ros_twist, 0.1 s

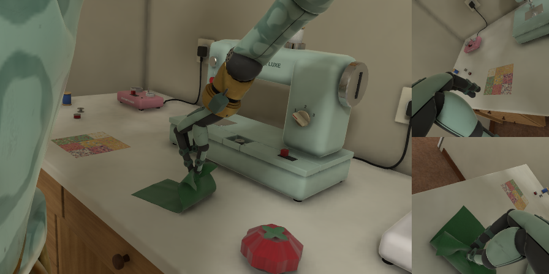R 437 -187 68, -9 -13 -99, 54 83 -16, 0, tips 13 32 105, 15 43 105, 5 38 53. L 450 93 223, 0 0 -100, -100 0 0, 81, tips 13 10 103, 18 -89 104, 3 -89 105. Camera -166 -203 319, 95 0 -31, 3 -100 8

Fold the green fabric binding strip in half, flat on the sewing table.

right_twist: {linear: {x: -0.004, y: -0.006, z: 0.001}, angular: {x: 0.00, y: 0.00, z: 0.00}}
right_gripper: {position: 0.000}
right_thumb: {thumb_x: 0.000, thumb_y: 0.000, thumb_z: 0.000}
right_index: {index_x: 0.000, index_y: 0.000, index_z: 0.000}
right_middle: {middle_x: 0.000, middle_y: 0.000, middle_z: 0.000}
left_twist: {linear: {x: -0.003, y: -0.004, z: 0.002}, angular: {x: 0.00, y: 0.00, z: 0.00}}
left_gripper: {position: 0.081}
left_thumb: {thumb_x: 0.000, thumb_y: 0.000, thumb_z: 0.000}
left_index: {index_x: 0.000, index_y: 0.000, index_z: 0.000}
left_middle: {middle_x: 0.000, middle_y: 0.000, middle_z: 0.000}
